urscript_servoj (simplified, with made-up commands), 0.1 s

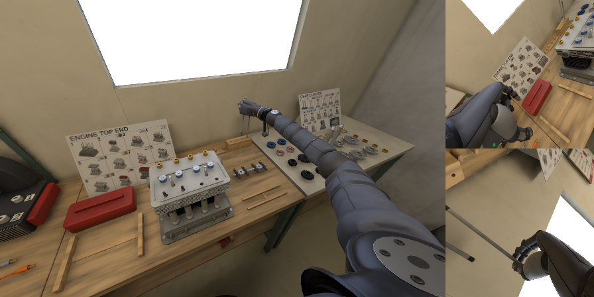R joints 63 49 -53 56 -35 14 12, 809 -458 300, 92 -39 0, 39 92 0, 3, tips 15 36 124, 24 54 125, 6 53 126, -10 43 56, -22 42 51. L joints 99 83 -74 110 98 -77 4, 470 371 350, -1 0 -100, -91 42 1, 43, tips 15 -7 125, 15 -87 126, 6 -43 74, -10 -40 66, -21 -39 60. Torso joints 683. Base. Head -23 39. Camera 130 -34 626, 72 -31 -63, -39 -92 0
right: servoj([1.0934, 0.8536, -0.9175, 0.9726, -0.6129, 0.2473, 0.2083])
right: rq_move(248)
right: set_thumb([0.015, 0.036, 0.124])
right: set_index([0.024, 0.054, 0.125])
right: set_middle([0.006, 0.053, 0.126])
right: set_ring([-0.010, 0.043, 0.056])
right: set_little([-0.022, 0.042, 0.051])
left: servoj([1.7360, 1.4495, -1.2836, 1.9217, 1.7091, -1.3481, 0.0776])
left: rq_move(142)
left: set_thumb([0.015, -0.007, 0.125])
left: set_index([0.015, -0.087, 0.126])
left: set_middle([0.006, -0.043, 0.074])
left: set_ring([-0.010, -0.040, 0.066])
left: set_little([-0.021, -0.039, 0.060])
set_torso([0.683])
set_base([0.000, 0.000, 0.0000])
set_head([-0.4036, 0.6776])

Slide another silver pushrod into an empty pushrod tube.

right: servoj([1.1317, 0.9719, -1.0067, 1.1535, -0.6077, 0.2469, 0.3162])
right: rq_move(255)
right: set_thumb([0.016, 0.051, 0.119])
right: set_index([0.022, 0.047, 0.122])
right: set_middle([0.006, 0.046, 0.122])
right: set_little([-0.021, 0.041, 0.052])
left: servoj([1.7364, 1.4507, -1.2832, 1.9230, 1.7095, -1.3483, 0.0778])
left: set_ring([-0.010, -0.039, 0.065])
set_head([-0.4007, 0.6792])
